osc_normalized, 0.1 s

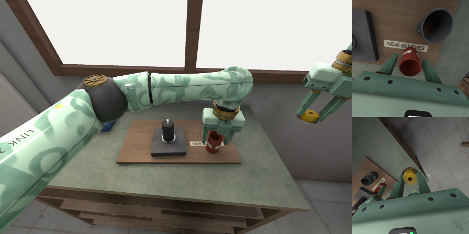R 536 -334 192, 0 0 -100, -43 -90 -1, 33. L 522 -98 62, 0 1 -100, 0 -100 -1, 66. Base. Head 6 41. Camera 228 8 414, 75 8 -66, 10 -99 0

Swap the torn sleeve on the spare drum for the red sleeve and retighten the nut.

[0.000, 0.000, 0.000, 0.000, 0.000, 0.000, 1.00, 0.003, 0.004, -0.001, 0.002, -0.013, 0.000, 0.30, 0.000, 0.000, 0.000, 0.000, 0.000]
